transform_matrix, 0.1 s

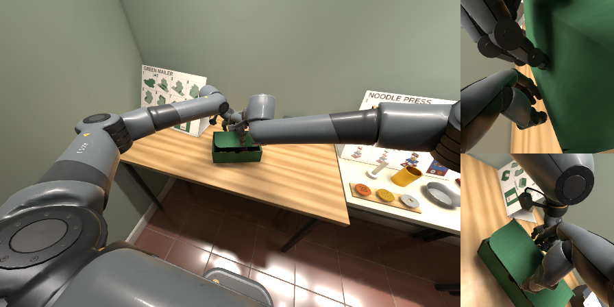R 596 146 945, 10 4 -99, 76 64 10, 76, tips 17 0 123, 28 92 125, 6 92 125, -13 40 67. L 709 213 872, 22 23 -95, -46 88 11, 25, tips 16 -26 124, 25 -68 124, 6 -67 124, -13 -40 67. Head 18 47. Camera 125 24 1353, 65 21 -73, 31 -95 0
right matrix: -0.644 0.758 0.101 0.596 0.764 0.644 0.038 0.146 -0.037 0.102 -0.994 0.945; gripper: 0.076; thumb: 0.017 0.000 0.123; index: 0.028 0.092 0.125; middle: 0.006 0.092 0.125; ring: -0.013 0.040 0.067
left matrix: -0.860 -0.462 0.218 0.709 -0.415 0.881 0.228 0.213 -0.297 0.106 -0.949 0.872; gripper: 0.025; thumb: 0.016 -0.026 0.124; index: 0.025 -0.068 0.124; middle: 0.006 -0.067 0.124; ring: -0.013 -0.040 0.067
head: 0.312 0.820

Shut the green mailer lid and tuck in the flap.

right matrix: -0.639 0.746 0.188 0.597 0.767 0.637 0.076 0.146 -0.063 0.193 -0.979 0.934; gripper: 0.075; thumb: 0.016 0.001 0.123; index: 0.028 0.092 0.124; middle: 0.006 0.093 0.125
left matrix: -0.860 -0.462 0.217 0.709 -0.415 0.881 0.229 0.213 -0.297 0.106 -0.949 0.872; middle: 0.006 -0.067 0.125; ring: -0.013 -0.040 0.066
